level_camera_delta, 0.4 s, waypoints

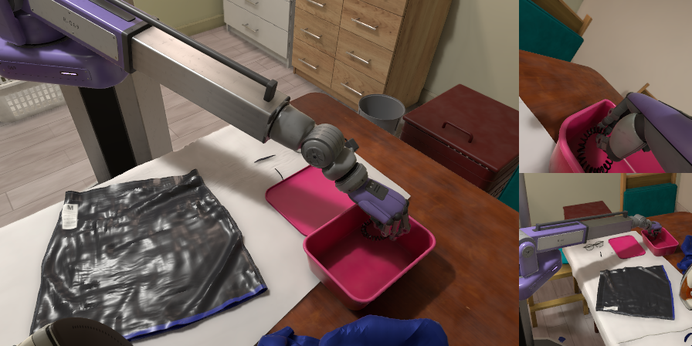R 265 638 492, 23 96 -15, 81 -27 -52, 4, tips 15 37 121, 23 56 122, 6 57 123, -8 28 64, -17 31 57. Camera 695, 0 69 72, 100 0 0

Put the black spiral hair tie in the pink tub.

R500533499500500501496t500501499i500500500m500500500r500500500l501500501
